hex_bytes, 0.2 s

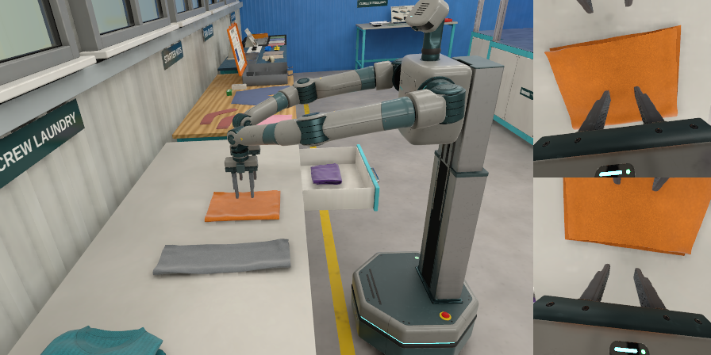R -134 771 1526, 0 100 1, -100 0 4, 52. L -141 771 1363, 0 100 0, 100 0 -4, 52. Base. Camera 1632, -3 46 89, 100 6 0

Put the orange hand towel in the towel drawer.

8077FE7FE8008008009757F98027FF80080080097A801A13804
